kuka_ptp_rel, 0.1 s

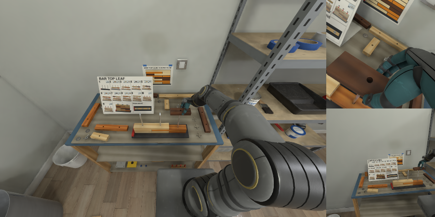R joints -13 -6 -18 120 24 39 -13, 443 45 242, -13 32 -94, 99 0 -14, 36, tips 13 14 105, 18 62 106, 4 63 105. Torso joints 590. Base. Head 0 47. Camera 19 159 712, 68 0 -73, 0 -100 0

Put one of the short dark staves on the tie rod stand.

PTP_REL {A1 -0.01, A2 0.04, A3 -0.03, A4 0.17, A5 0.15, A6 -0.18, A7 -0.19}
GRIP(20.4)
